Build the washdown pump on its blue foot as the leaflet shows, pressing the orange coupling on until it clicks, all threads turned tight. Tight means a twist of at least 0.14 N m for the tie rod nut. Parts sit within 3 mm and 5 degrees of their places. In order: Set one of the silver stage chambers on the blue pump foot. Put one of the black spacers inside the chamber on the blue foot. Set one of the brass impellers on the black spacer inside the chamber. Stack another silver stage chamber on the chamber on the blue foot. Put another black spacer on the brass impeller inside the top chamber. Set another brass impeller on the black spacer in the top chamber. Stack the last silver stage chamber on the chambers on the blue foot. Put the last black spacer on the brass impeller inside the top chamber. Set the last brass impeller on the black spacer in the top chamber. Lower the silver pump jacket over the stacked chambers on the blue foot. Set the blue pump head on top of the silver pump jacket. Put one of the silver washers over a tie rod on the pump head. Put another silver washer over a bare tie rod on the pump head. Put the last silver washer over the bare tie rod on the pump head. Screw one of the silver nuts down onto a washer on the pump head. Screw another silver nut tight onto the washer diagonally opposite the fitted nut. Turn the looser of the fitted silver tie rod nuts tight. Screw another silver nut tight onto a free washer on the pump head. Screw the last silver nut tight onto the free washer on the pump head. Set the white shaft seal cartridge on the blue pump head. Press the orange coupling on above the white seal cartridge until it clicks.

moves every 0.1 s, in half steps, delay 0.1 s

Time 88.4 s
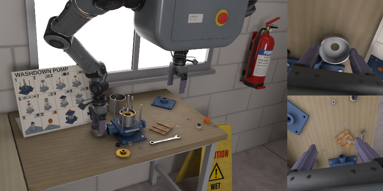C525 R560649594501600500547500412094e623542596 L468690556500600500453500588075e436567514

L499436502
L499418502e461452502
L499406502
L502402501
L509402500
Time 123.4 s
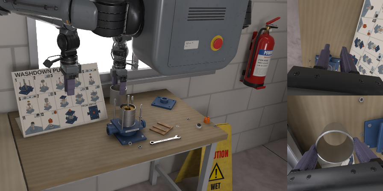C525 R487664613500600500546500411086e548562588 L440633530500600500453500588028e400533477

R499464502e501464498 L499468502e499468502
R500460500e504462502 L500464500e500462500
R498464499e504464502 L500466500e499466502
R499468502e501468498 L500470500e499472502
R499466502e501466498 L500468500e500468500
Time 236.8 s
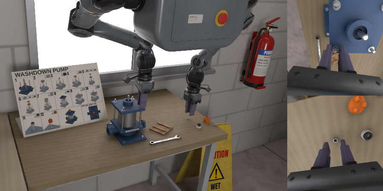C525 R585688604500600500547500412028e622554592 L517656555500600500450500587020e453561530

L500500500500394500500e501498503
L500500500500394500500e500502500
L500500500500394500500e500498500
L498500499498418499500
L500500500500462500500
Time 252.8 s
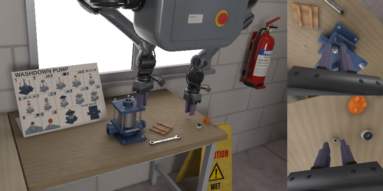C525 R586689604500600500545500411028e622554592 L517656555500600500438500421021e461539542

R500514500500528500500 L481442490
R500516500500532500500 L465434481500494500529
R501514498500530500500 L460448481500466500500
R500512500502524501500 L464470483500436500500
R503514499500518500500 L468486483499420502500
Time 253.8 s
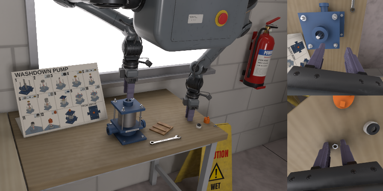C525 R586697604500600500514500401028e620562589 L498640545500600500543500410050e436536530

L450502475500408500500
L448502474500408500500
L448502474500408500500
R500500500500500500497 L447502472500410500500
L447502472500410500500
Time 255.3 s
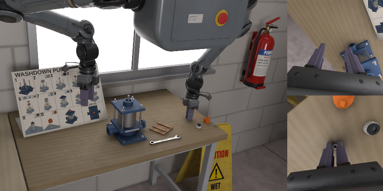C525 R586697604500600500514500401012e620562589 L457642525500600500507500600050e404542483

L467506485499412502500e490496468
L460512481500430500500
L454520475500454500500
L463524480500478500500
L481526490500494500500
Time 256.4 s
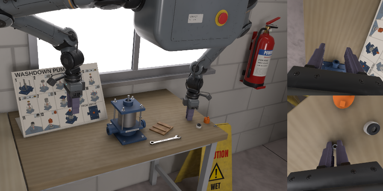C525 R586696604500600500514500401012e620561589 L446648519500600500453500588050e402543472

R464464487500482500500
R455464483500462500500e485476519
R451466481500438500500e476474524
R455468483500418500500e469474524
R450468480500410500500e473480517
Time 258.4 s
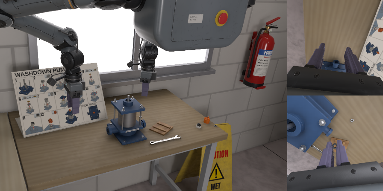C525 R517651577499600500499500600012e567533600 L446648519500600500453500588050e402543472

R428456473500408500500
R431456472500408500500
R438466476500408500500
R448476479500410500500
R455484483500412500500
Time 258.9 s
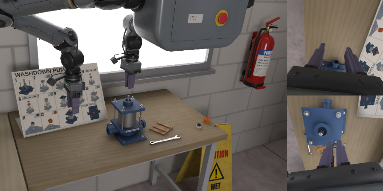C525 R498640570500600500422500563012e550523593 L446648519500600500453500588050e402543472

R457494484500422500500
R455524483500452500500
R455548483
R473550488e476548478
R490538497e497546494
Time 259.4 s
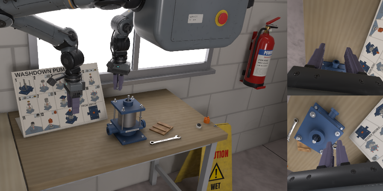C525 R486645565500600500402500522012e538528585 L446648519500600500453500588050e402543472

R499520502e504528500
R502506501
hold
hold
R498510499
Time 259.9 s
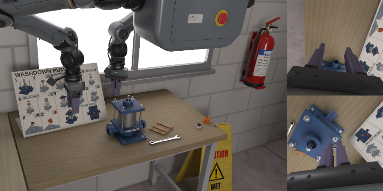C525 R486649565500600500402500522012e539531585 L446648519500600500453500588050e402543472

R496520498e502524496
R499522497e505532498
R500522500e504528497
R499518502e502520496
R500514500
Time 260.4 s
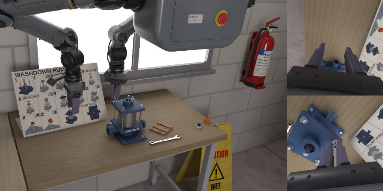C525 R486654565500600500403500522012e539538584 L446648519500600500453500588050e402543472

R500514500
R500512500
hold
R500504500
hold
hold
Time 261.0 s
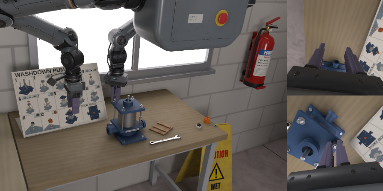C525 R486656565500600500403500522012e539539584 L446648519500600500453500588050e402543472

R500504500500542500500
R499504502500586500500
R499502502500604500500
R499502502502606501500
R499502502502606501500
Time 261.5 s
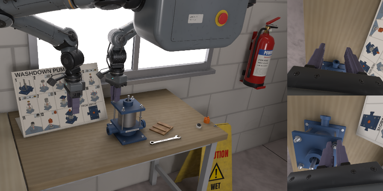C525 R486656565500600500433500574012e543544585 L446648519500600500453500588050e402543472

R499502502500604500500
R499502502500606500500
R499502502500606500500
R499502502499606502500
R499502502501606503500
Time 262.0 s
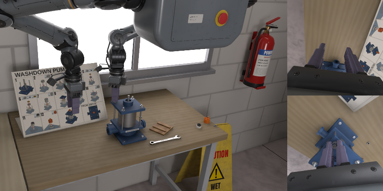C525 R486657565500600500534500594012e549555584 L446648519500600500453500588050e402543472

R499502502502606501500
R499502502500604500500
R499502502500604500500
R499502502500606500500
R499502502500606500500e505512496
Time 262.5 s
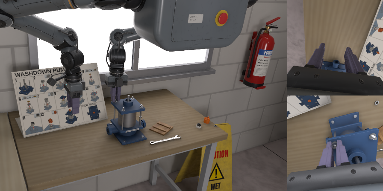C525 R486657565500600500597500523012e553564581 L446648519500600500453500588050e402543472

R499502502500606500500e501502498
R499502502500606500500e501502498
R499502502500604500500e500500500
R499502502502606501500e502502501
R499500502502606501500e502500501
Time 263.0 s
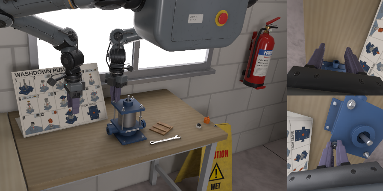C525 R486657565500600500579500439012e553564581 L446648519500600500453500588050e402543472

R499500502500606500500e499496502
R499500502500604500500e500498500
R499500502500604500500e500498500
R499500502500604500500e502500501
R499500502502604501500e502500501
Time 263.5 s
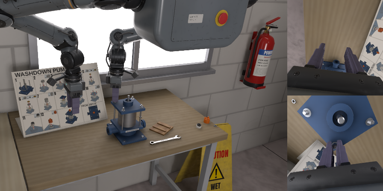C525 R486657565500600500482500402012e553564581 L446648519500600500453500588050e402543472

R499500502502596501500
R499500502500560500500
R499500502500522500500
hold
hold
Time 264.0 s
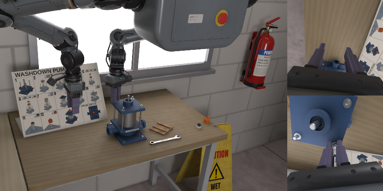C525 R486657565500600500439500420012e553566580 L446648519500600500453500588050e402543472

R499500502500498500508e497490505
R499498502500492500500e493480510
R499498502500454500500e489470512
R499498502500414500500
R498498499500396500500
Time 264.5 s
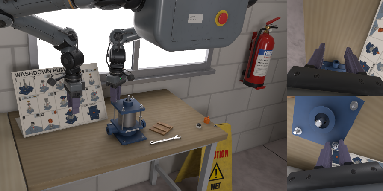C525 R486656565500600500469500405020e551560583 L446648519500600500453500588050e402543472

R501500498500394500500e485468510
R500500500500394500500
R499500502500394500500
R498500499500394500500
R501500498500394500500
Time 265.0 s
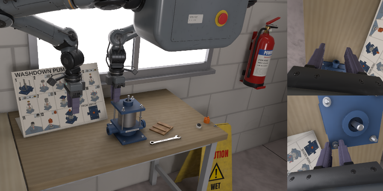C525 R486657565500600500556500417020e548553584 L446648519500600500453500588050e402543472

R502498501500394500500
R500500500500394500500
R498500499500396500500
R500500500500396500500
R500500500500394500500
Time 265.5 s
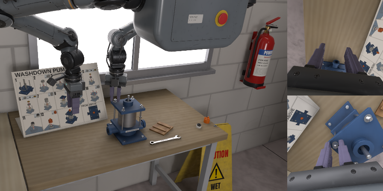C525 R486656565500600500599500513020e542544585 L446648519500600500453500588050e402543472

R500500500500394500500e492484498
R500500500500394500500e500498500
R502500501500394500500e502500501
R500500500500394500500e500500500
R500500500500396500500e500500500
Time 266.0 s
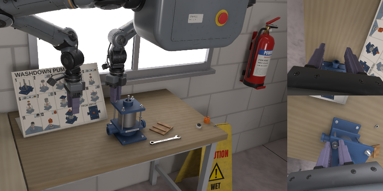C525 R486656565500600500542500591020e541541584 L446648519500600500453500588050e402543472

R500500500500396500500e500502500
R500500500500394500500e496494500
R500500500500394500500e496494500
R500498500500394500500e500500500
R500500500500394500500e500500500
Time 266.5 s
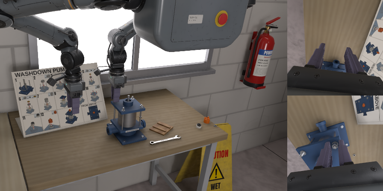C525 R486656565500600500446500584020e540541584 L446648519500600500453500588050e402543472

R500502500500394500500e504508500
R501500498500394500500e498500499
R500500500500402500500
R499500502500438500500
hold
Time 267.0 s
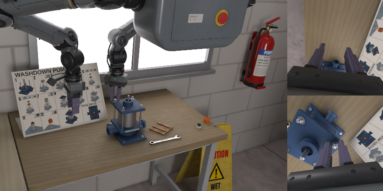C525 R486657565500600500401500513020e539539584 L446648519500600500453500588050e402543472

hold
R501500498500500500489
hold
hold
hold
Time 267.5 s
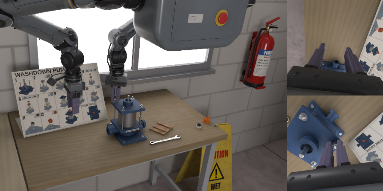C525 R486657565500600500401500512012e539538584 L446648519500600500453500588050e402543472

R500500500500508500500
R500500500500546500500
R500500500500584500500
R500500500500602500500
R499500502500606500500
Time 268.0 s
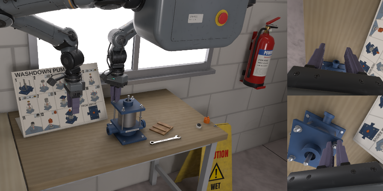C525 R486657565500600500415500552012e541542584 L446648519500600500453500588050e402543472

R499500502500606500500
R499500502500606500500
R499500502500606500500
R499500502500606500500
R499500502502606501500
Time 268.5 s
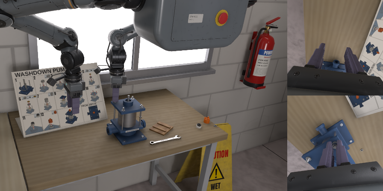C525 R486657565500600500509500600012e548553584 L446648519500600500453500588050e402543472

R499500502502606501500
R499500502500604500500
R499500502500604500500
R499500502500606500500
R499500502502606501500
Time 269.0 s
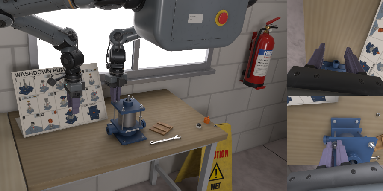C525 R486657565500600500584500555012e551560583 L446648519500600500453500588050e402543472

R499500502502606501500e505510498
R499500502500606500500e501498503
R499500502500606500500e500500500
R499500502500606500500e500498500
R499500502500606500500e502500501
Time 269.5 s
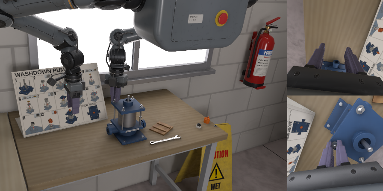C525 R486657565500600500591500458012e552564581 L446648519500600500453500588050e402543472

R499500502502606501500e500502500
R499500502502606501500e500500500
R499500502500606500500e501502498
R499500502500604500500e500500500
R499500502500606500500e498500499
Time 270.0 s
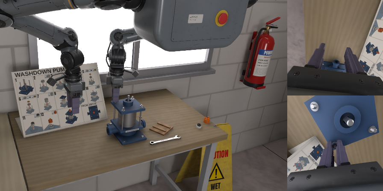C525 R486657565500600500513500401012e553564581 L446648519500600500453500588050e402543472

R499500502500606500500e500500500
R499500502500598500500e503502499
R499500502500560500500
R499500502500522500500
hold
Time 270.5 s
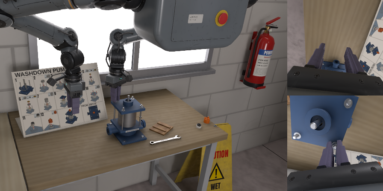C525 R486657565500600500440500420012e553565581 L446648519500600500453500588050e402543472

hold
R499500502502498501508
hold
hold
hold
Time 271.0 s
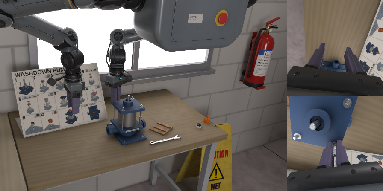C525 R486657565500600500440500420012e553565581 L446648519500600500453500588050e402543472

hold
hold
R501500498500492500500
R499500497500454500500
R500500500500416500500e487472511
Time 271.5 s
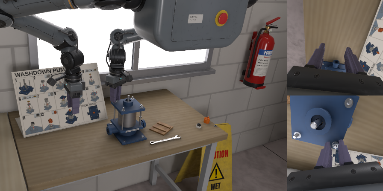C525 R486657565500600500445500416020e553565581 L446648519500600500453500588050e402543472

R500498500500398500500
R500498500500394500500
R501500498500394500500
R500500500500394500500
R500500500501394498500e479464505
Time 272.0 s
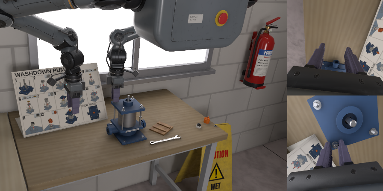C525 R486657565499600500548501412020e549556584 L446648519500600500453500588050e402543472

R500500500501394498500
R498500499500394500500
R500500500498396499500
R500500500500396500500e478462499
R500500500500394500500
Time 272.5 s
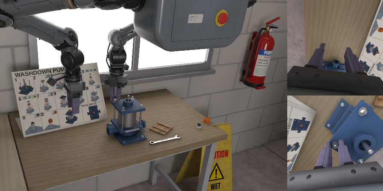C525 R486657565500600500600500493020e543546585 L446648519500600500453500588050e402543472

R500498500500394500500
R500500500500394500500e488482498
R500500500500394500500e500500500
R503500499500396500500e502502501
R502500501500396500500e500498500
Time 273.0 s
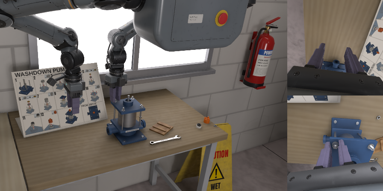C525 R486657565500600500560500580020e541541584 L446648519500600500453500588050e402543472

R500500500500394500500e500500500
R500500500500394500500e502504501
R500500500500394500500e502502501
R500500500500394500500e500500500
R498500499500394500500e498498499
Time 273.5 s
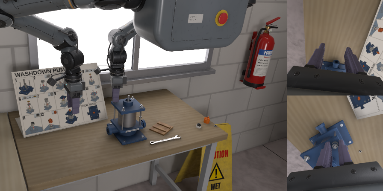C525 R486657565500600500464500593020e541542584 L446648519500600500453500588050e402543472

R500500500500394500500e500498500
R499500502500394500500e500498500
R499500502500394500500
R500500500500400500500
R500498500500438500500
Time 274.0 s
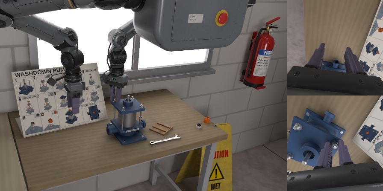C525 R486657565500600500402500521020e538538583 L446648519500600500453500588050e402543472

hold
R500500500500498500500
R500500500500500500490
hold
hold
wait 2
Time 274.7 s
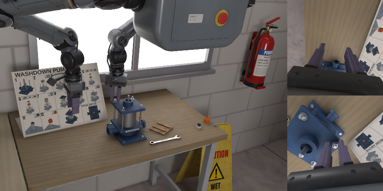C525 R486657565500600500401500511020e538537583 L446648519500600500453500588050e402543472

hold
R500500500500500500497
hold
R500500500500508500500
R500500500500546500500
R498500499500584500500
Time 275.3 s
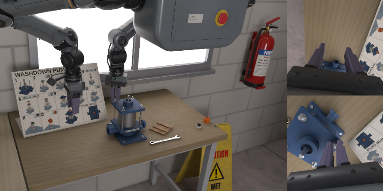C525 R486657565500600500403500526012e539538583 L446648519500600500453500588050e402543472

R498500499500602500500
R498500499500606500500
R498500499499606502500
R497500501499606502500
R497500501500606500500
